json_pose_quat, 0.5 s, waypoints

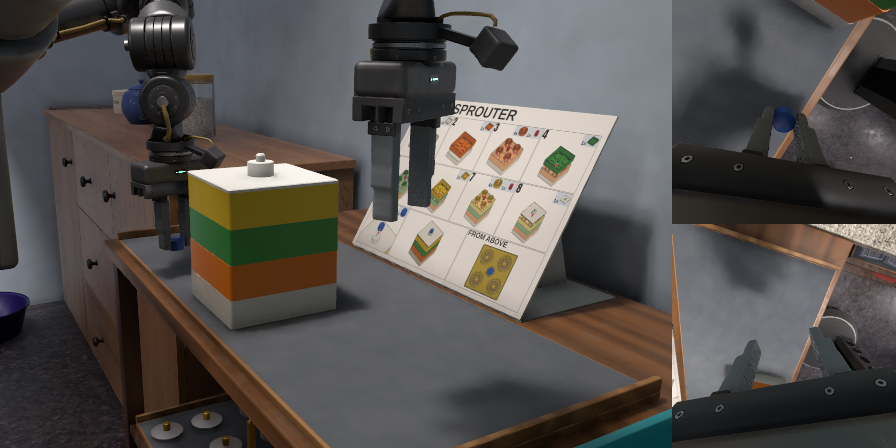R 440 -343 215, 0 0 -100, -87 -50 0, 59. L 366 146 66, 0 0 -100, -97 -26 0, 25. Camera 99 -833 341, 47 85 -24, 88 -48 1
{"right": {"position": [0.440, -0.343, 0.215], "rotation": [0.001, 0.866, -0.501, 0.000], "gripper": 0.059}, "left": {"position": [0.366, 0.146, 0.066], "rotation": [0.000, -0.792, 0.610, -0.002], "gripper": 0.025}}

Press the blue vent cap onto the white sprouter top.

{"right": {"position": [0.440, -0.344, 0.215]}, "left": {"position": [0.406, 0.038, 0.231], "rotation": [0.000, -0.792, 0.610, -0.001], "gripper": 0.000}}
